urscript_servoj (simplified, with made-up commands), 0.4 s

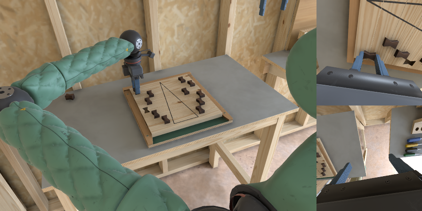R joints 134 64 -119 92 -72 101 -155, 743 -542 279, 0 0 -100, 0 -100 0, 110. L joints 100 32 -98 93 -83 88 -36, 827 80 49, -1 2 -100, -99 11 1, 33. Torso joints 525. Camera -42 360 641, 73 -32 -61, -44 -90 -6
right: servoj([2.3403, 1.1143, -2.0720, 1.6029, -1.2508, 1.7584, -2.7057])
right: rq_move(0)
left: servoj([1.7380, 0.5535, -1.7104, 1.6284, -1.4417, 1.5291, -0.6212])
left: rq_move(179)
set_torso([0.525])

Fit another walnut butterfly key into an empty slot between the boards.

left: servoj([1.7298, 0.5653, -1.7043, 1.6387, -1.4473, 1.5069, -0.6211])
left: rq_move(255)
